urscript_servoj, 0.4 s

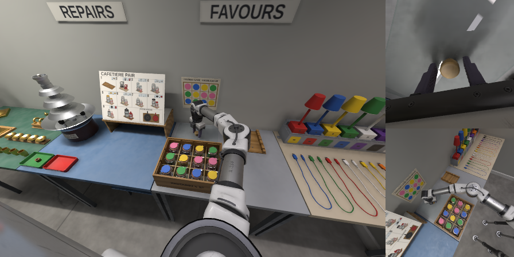R joints 9 89 -105 55 -83 77 80, 874 199 780, 0 0 -100, -58 -82 0, 51. Torso joints 616. Base. Camera 249 26 1415, 70 23 -67, 31 -95 0
servoj([0.1634, 1.5452, -1.8248, 0.9602, -1.4444, 1.3506, 1.4017])
rq_move(138)
set_torso([0.616])
set_base([0.000, 0.000, 0.0000])

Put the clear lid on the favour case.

servoj([0.1625, 1.5433, -1.8260, 0.9587, -1.4457, 1.3476, 1.4014])
rq_move(230)
